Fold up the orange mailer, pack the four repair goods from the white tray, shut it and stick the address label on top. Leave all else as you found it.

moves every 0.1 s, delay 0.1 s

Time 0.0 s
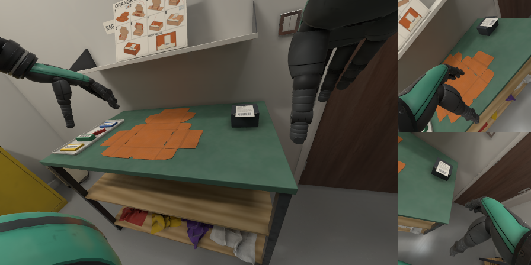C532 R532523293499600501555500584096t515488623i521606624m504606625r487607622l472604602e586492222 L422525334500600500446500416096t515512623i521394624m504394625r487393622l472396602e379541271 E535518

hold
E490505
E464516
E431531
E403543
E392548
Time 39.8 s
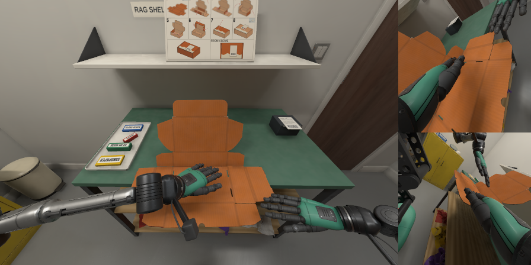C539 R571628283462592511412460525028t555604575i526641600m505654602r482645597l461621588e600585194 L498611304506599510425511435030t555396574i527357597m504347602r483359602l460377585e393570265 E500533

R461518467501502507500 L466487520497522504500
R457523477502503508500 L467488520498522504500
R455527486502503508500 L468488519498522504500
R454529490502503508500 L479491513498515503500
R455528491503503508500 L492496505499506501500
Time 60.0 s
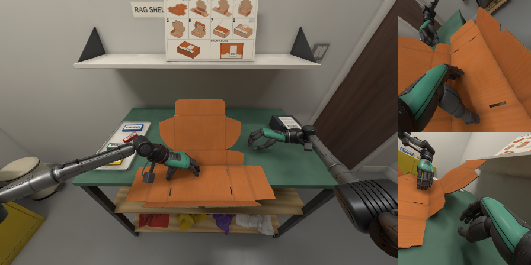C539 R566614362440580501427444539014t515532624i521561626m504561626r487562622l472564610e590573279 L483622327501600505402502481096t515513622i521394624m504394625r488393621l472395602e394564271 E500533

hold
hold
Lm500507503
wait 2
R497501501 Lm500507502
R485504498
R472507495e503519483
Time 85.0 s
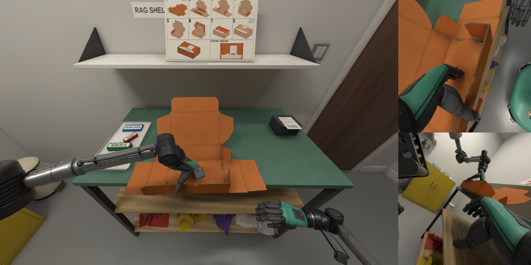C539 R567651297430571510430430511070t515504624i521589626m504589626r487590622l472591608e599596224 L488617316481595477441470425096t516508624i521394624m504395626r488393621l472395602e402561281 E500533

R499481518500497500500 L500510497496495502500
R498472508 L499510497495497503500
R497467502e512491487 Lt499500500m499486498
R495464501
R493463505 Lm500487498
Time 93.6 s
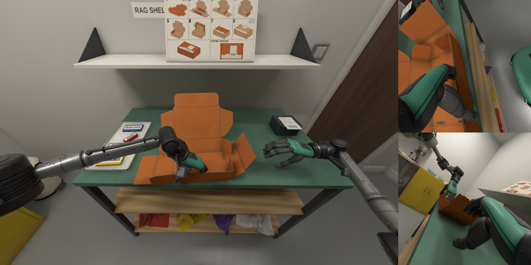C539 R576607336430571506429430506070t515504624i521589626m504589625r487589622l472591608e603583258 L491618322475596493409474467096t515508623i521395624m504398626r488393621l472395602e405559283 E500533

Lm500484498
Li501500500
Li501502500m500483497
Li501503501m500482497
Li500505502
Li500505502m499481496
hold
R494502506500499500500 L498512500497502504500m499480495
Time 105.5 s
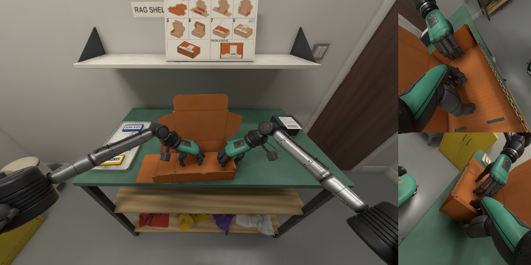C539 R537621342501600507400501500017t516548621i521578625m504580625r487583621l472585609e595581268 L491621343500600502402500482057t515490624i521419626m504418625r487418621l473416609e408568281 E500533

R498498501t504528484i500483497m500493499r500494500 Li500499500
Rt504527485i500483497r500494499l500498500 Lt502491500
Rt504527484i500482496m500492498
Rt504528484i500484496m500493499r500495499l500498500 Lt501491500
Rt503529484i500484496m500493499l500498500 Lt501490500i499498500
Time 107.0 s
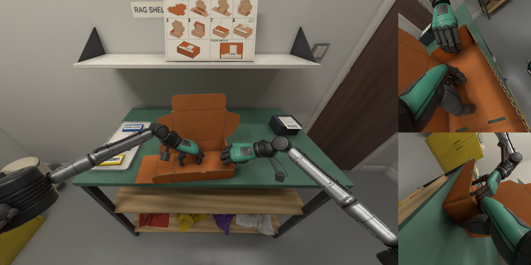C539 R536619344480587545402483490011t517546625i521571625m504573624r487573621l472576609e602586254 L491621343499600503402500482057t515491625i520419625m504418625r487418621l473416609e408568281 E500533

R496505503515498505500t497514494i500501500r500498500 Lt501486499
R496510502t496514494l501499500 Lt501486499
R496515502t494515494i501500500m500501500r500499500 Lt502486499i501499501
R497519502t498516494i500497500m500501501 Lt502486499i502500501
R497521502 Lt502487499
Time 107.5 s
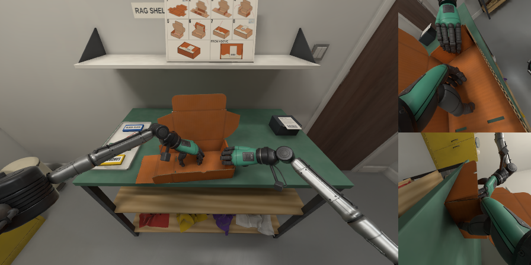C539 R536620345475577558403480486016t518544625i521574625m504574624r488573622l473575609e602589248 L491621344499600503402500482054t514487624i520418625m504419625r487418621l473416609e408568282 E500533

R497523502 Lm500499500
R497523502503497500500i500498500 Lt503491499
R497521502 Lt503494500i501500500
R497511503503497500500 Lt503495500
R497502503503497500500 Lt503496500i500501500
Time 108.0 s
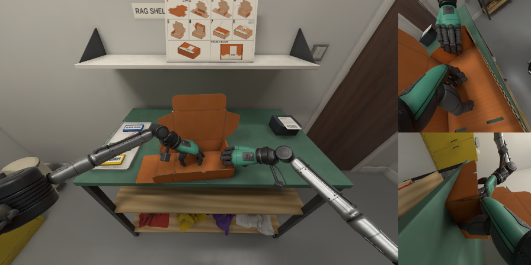C539 R536620345476579556403480486016t516544625i521574625m504575625r488573622l473575609e602589249 L491621344500600503402500482050t514483624i522417626m504418625r487418621l473416609e408568282 E500533

R497500503503498501500 Lt503497500i500501500
Lt503497500
Lt502497501
Rt499515495 Lt502498501
R497501503500498501500t499520492i500496499m500499499 Lt502499501i499499500
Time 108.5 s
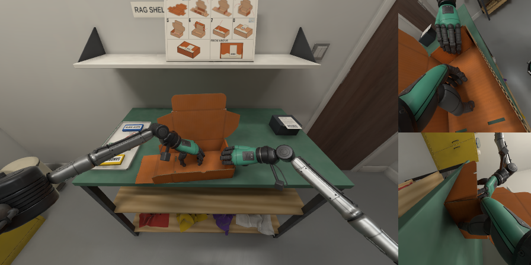C539 R536619345476579557403480486016t518543625i521574625m504575625r488573622l473575609e602588248 L491621343500600503402500482051t515485624i522419625m504418625r487418621l473416609e408568282 E500533

R496499507491498498500t500532485i500489498m500495499r500498499l500499500
R496498511482499494500t502542476i500483496m500492498r500497499l500498500 Lt502500500
R495498508476501491500r500496499
R495499502474503488500t504539477i499482495m500491498r500494499l500498500 Lt502500501
R494500500474503487500r500493499l500497500 Lt502499501i500496501
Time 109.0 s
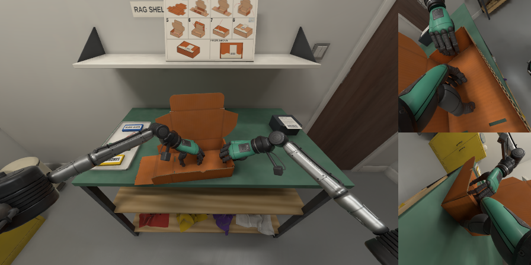C539 R536620346486593533401488491004t516550623i521568624m504570624r488572621l473574609e599585258 L491621343499600503402500482053t515487624i521421625m504418625r487418621l473416609e408568281 E500533

R495502499477502488500
R497503499486501493500l500497500
R500503499494501497500t508537478r501494499 Lt502500500i500496500
R501504498t508537477l500497500 Li500495500
R502504499
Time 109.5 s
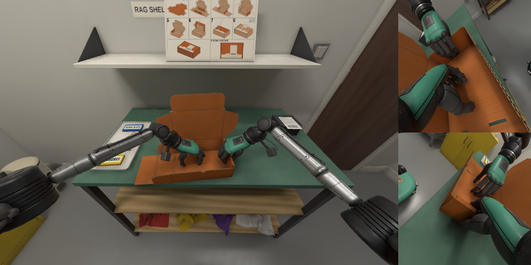C539 R537619345500600508400500496004t514551623i520568624m504570624r488571621l473572609e593580271 L492621343499600503402500482053t515487624i521419625m504418625r487418621l473416609e408568282 E500533

R502504499 Lt502501500
hold
Rt509536478m501492498l499497500 Lt502502501i500495500
Lt502503501
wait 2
R500503500509498506500 Lt502503501i500499500
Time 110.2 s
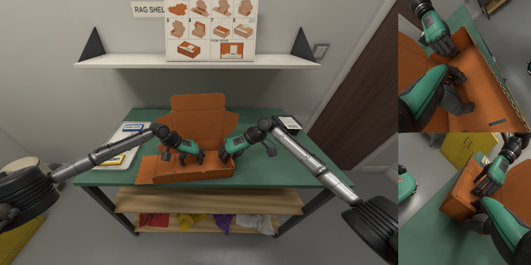C539 R537619345499600509400500496003t514551623i520569624m504570624r488571621l473572609e594580271 L492621343499600503402500482055t515487624i521416625m504418625r487418621l473416609e408568282 E500533

R498503500520496512500
R498503500525496515500
R498503502526496515500 Lt502503500i500499500
R497504503526496512500
R497507503523496509500
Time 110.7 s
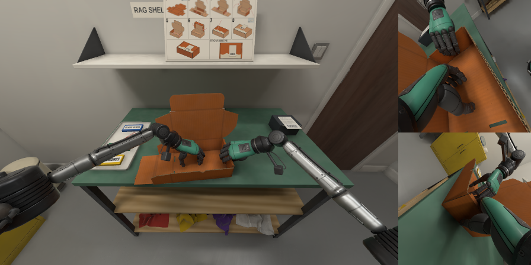C539 R536620346480589540402484486004t518550624i521568624m505569624r488570621l472572610e599586258 L491621343499600503402499482056t515488625i521417625m504418625r487418621l473416609e408568282 E500533

R498512502515497507500t501539476i500486496m499495498r500495499l500499500e499510482 Li501500501
R498517501t498541475i500486496m500495498l501499500e497508490
R498518501e495508493 Lt500503501
hold
Li501501500
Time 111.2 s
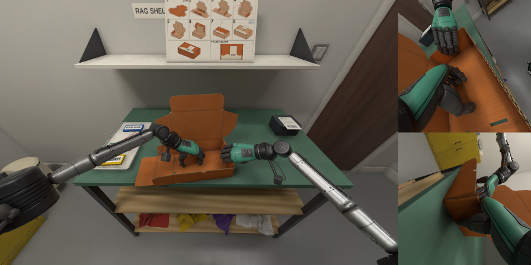C539 R536619348476580556403483483005t523548625i520567623m504568624r488570622l472573610e602587253 L492621343500600503402500482056t517488624i521417626m504418625r487418621l473416609e409568282 E500533

Lt499503500
R498518502t498538478i500488497m500496498l500499499
R497521502t497532483i500491498m500497499r500496499 Lt498502500
R497524502t496528486i500493499m500499500
R497526502t496526488i500495500r500497499l501498500 Lt497502500i500501499
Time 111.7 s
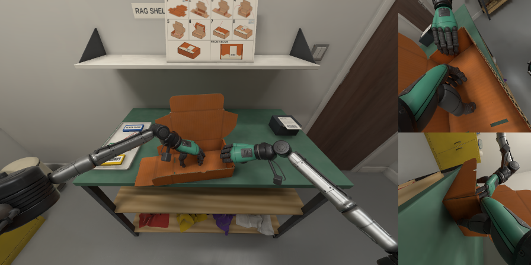C539 R536619348476580556403483483005t523548625i520567623m505569624r488570622l472573609e601588253 L492621343500600503402500482056t517489624i521417626m504418625r487418621l473416609e409568283 E500533

R497526502t496524489i501496500m499500500
R501503505499500500500t496523490 L500503505
Lt499502501i500501500
Rr500497499
Rt499521491l500498500
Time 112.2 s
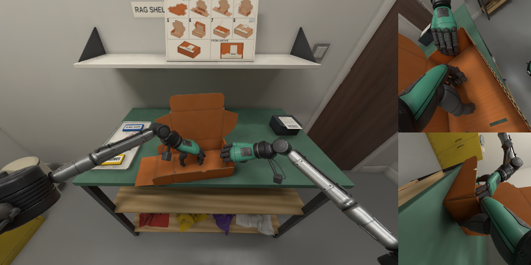C539 R536619348479582553402484486006t519548624i521568624m503570624r487571621l472574609e602587252 L492621343499600502402500482057t515490624i521418625m504418625r487418621l473416609e409568281 E500533

L499503499
R499503500 Lt498500500i500499500
R497503499504496505500t499519492i500496499r501497500 L499506500
R494504498506493507500i500497499 L499510500t498499499
R494504497506493507500m501500500 L499511500
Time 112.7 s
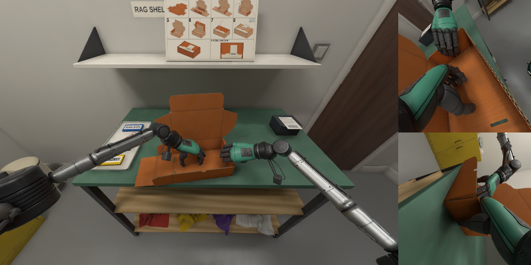C539 R536619348476580555403483484007t520547625i521567624m504570624r487570621l472573609e601587252 L492621343499600502402500482057t515490625i521418625m504418625r487418621l473416609e409568281 E500533

Ri500499500 L498511500t498497499
R496505499l500499500 Lt498496500
Lt498495501i500500501
Rt498522491i500499500l500499500 L498510500500500500500t498494501
R495506503505495503500t498520492i500501500m500501500
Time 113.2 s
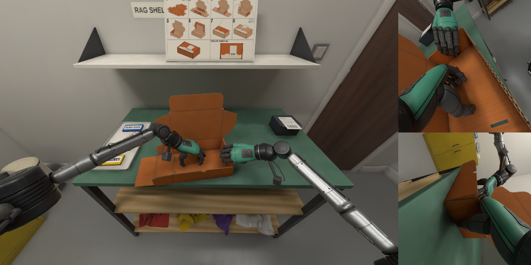C539 R535619348472577557404480480010t520544626i521568624m504569624r488569621l472572609e600588252 L492621343500600502402500482058t515491624i521418625m504418625r487418621l473416609e409568282 E500533

R494507508507493503500t498519493m500502500 L498511500t499493500
R494511509507494503500t497518493
R495516507t495518494 Lt499492500
R496520504t494517494
R496523504
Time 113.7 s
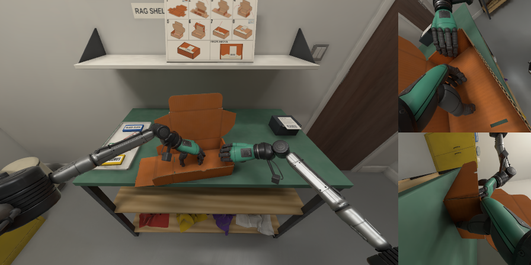C539 R534619351469574560405480476014t522542626i521570624m504571624r488568621l472571609e599589254 L492621344499600503402500481058t514491625i520418626m504418625r487418621l473416609e409568283 E500533

R496525505 Lt500491499
R496526505i500499500 Lt501491499
R500503505499500500500 L500503505499500500500
R500503505 Lt502493500
Lt501498500
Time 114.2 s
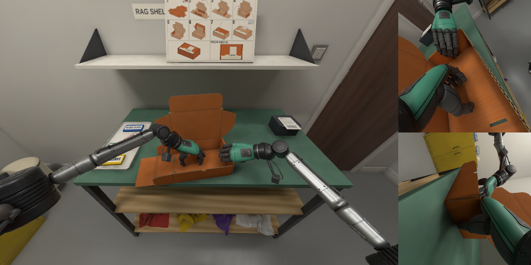C539 R535619350471578556404480478013t517543626i521570624m504571624r488568621l472571609e599589255 L492621344499600503402500481052t514485624i521418626m504418625r487418621l473416609e409568283 E500533

Rt500514495 Lt501503500
Lt500503500
Rt500516494i500498500r500498499l500498500 Lt500504501
R497503500500495501500t502526490i500493499m500497500r500497499 L500502501t500504501
R495502500499491501500t503534484i500489498m500495499r500496499l500497500 L500500498t499504500
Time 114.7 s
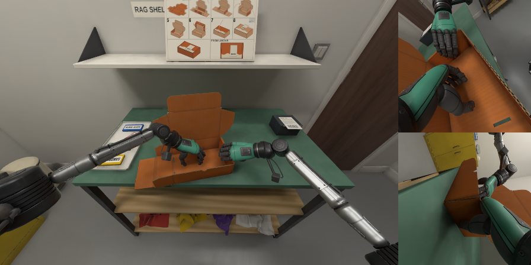C539 R534619351470577557405479478011t517544625i521569624m504571624r488569622l472572609e598589254 L492621344500600503402500481051t516485624i522419626m504418625r487418621l473416609e409568281 E500533

R496502499499492502500t503535483r500496499 L502500486496499499500t498504500i499499499
R497502499500496502500t504533484m500497499r500495499l500496500 L505500473491499498500
L507501467490499498500
Rm500497499 L507501469491499498500
R501502493500501502500 L505501473493500499500
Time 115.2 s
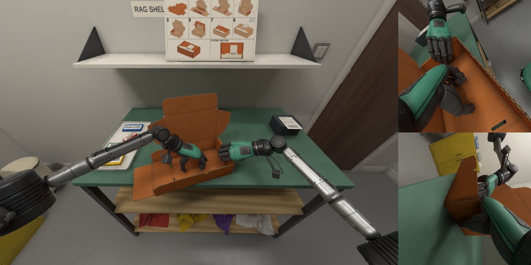C539 R533620350466578552407479470006t516546625i521565624m504568624r488570622l472573609e597588257 L494621333501600493402500480057t514490624i520418625m504418625r487418621l473416609e407569279 E500533

R503502485500502501500 L504501477496501500500t501499500i501500501
R505503478500504501500 L504502479498503500500
R506503474500505502500 L504502479499505500500
R507503471500505502500t506532484r500493498l500495500 L504501478499505500500t500499500e495498497
R507503470500505502500 L503501478499505500500m501500501
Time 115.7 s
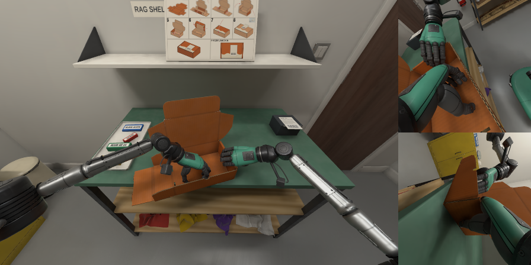C539 R535620342468578554405479475006t516546625i521565624m504568624r488570622l472574609e602588248 L497621321502599487401500484056t515489624i521418626m504418625r487418621l473416609e404570276 E500533

R507504471500505502500 L503501479500505500500
R506504472500504502500 L503502479500505501500
R505504475500504501500 L503502482499504501500
R504504479500503501500 L502502486499503501500
R503504487t507531485l499495500 L501501491
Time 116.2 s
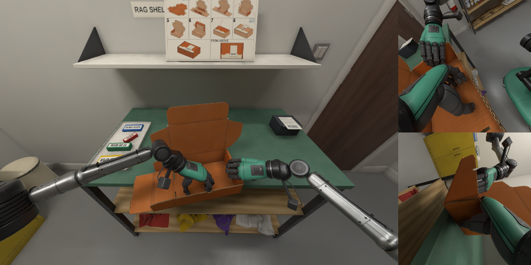C539 R539620328473578557404479483005t516547625i521565624m504569624r487570622l472574609e610584233 L499621310501599487400500492056t515489624i521418626m504418625r487418621l473416609e402570274 E500533

L500501499
L498502515503498501500
L496502532508494501500
R499504498499500502500 L494502542510492502500m499500501
Rt508531484l500495499 L495502541510492502500m498499501
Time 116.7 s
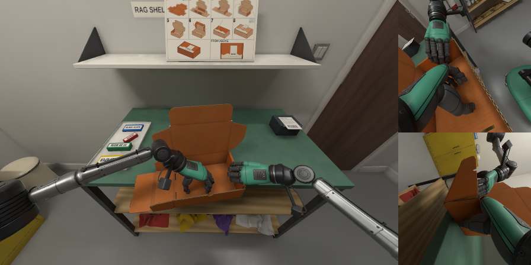C539 R540620326474578558403480484006t516546625i521566624m504568624r487570621l471574610e612583230 L498621314501600492401500489055t515489624i521418626m505419625r487418621l473416609e402570275 E500533

L496506527507495502500
L498510512503498501500
L498511504m499499500
R500504498
Lt497498500i499500499m499498500
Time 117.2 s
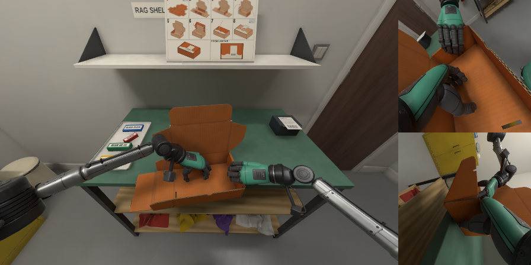C539 R540620326475578558403480485006t516546625i521565624m504568624r487570621l472573609e612583231 L497621326500600502402500482056t517490624i522418626m504419625r487418621l473416609e404570277 E500533

Rt509532484i499493498l500494500 Lt496498500
Rt507526488i499495498m500498499r500495499l500496500 Lt497497500i499502500m500502500r500502500l500503500
R500503498t503510497i500498500m500499500r500498500l500498500 Lt497492500i500508500m500508500r500508500l500509500
R500501498t500499500i501500500m500501500r500501500l500501500 Lt498487500i500512500m500511500r500512500l500513500
R498493499494496502500t500499500i501501500r500501500 Li500512500m500512500r500512500l500513500
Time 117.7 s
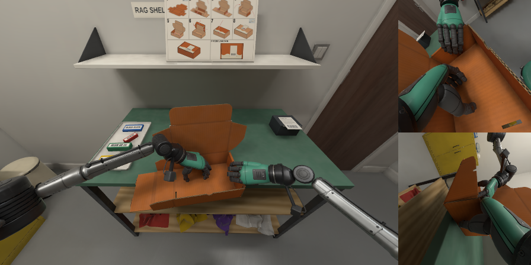C539 R540620326475578557403480485007t516545625i520566624m504568624r487570622l472573609e612583231 L497621326500600502402500482055t518490624i521419625m504420625r487421621l473420609e404570277 E500533

R497483500487493501500t501499500i500502500m500502500r500502500l500502500 L498510502i500512500m500511500r500512500l500511500
R496475502484494499500t501500499i500503500m500503500r500503500l500503500 L499506500t497488500i500512500m500510500r500505500l500505500
R496472503483497497500t500497498i500506500m500506500r500505500l500505500 L499499498t498487499i500513499m500505500r500505500l500503500
R497471503483500494500t499486497i500512501m500511501r500510500l500509500 L497487497t499487499i500507499m501503500
R497470502484502492500t499474496i500517501m500516501r500514500l500512500 L494473496501500498500t500495500i500506500e490487499
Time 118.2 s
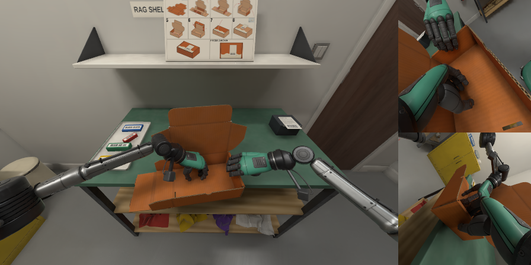C539 R538611325473589536404477484016t517540625i521570624m504572624r487574622l472577609e612580241 L497621325499600501402499482028t515478625i521433626m504437625r487436622l473435609e403570276 E500533

R495472501486504491500t499474499i500519501m500518501r500516500l501511499 L483472493501499496500t500496500m500501500
R491474501487505490500t499479501i500517501m500518501r500516500l501511497 L471480490501498493500i500501500
R482479501487503488500t500483501i500517499m500518500r500516500l500512495 L461489489502498491500t501486496i499506498m500504499
R473484501487500487500t500488501i500512499r501510500l500510495 L454495489502498489500t500499500i500501500m500500501
R465496501492499492500i500505499m500505499r501505500l500505497 L451499488502497489500t500495499i500503500m500501500
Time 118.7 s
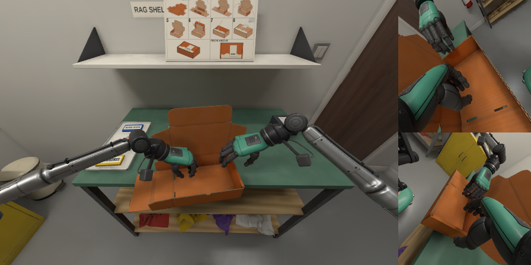C539 R534597325491599511400492494077t515507624i521598626m504600626r487598622l472597606e607575259 L486610321509600504403509480013t515467624i521439625m504439625r487438622l473436609e390564266 E500533

R461507500i500499501m500499500r500500499l500501500 L451501488502497489500t501487496i500507498m500503499
R468519499500500500500t500499500i500496501m500497500r500498500l499500500 L452501489502497489500t500502501i500498500m500499500
R478526501i500496500m500496500r500497500l499499500 L452501491501497489500
R488533504i500496500m500496500r500496500l500498501 L452503497501498489500
R495536506i500497500m500495500r500496500l500497502 L453504504502498489500
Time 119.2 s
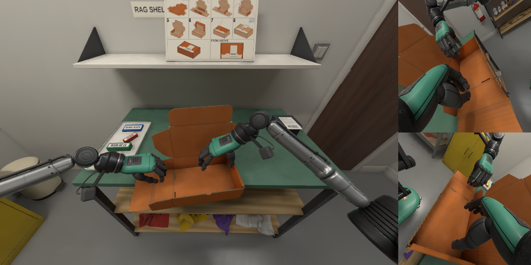C539 R517603325499600504400499494086t515499625i521599626m504602625r488601622l472599605e595579270 L460609315529595509408531475009t515464623i521440625m504440625r487438621l473436609e375552242 E500533

R499537506i500496500m500495500r500496500 L458505514501497489500
R500535506m500496500r500497500 L464506524499496489500
R500527504m500497500 L475507534496494489500e507521515
R500517501 L485508542493491489500
R500513500 L493507547492489489500e518537526
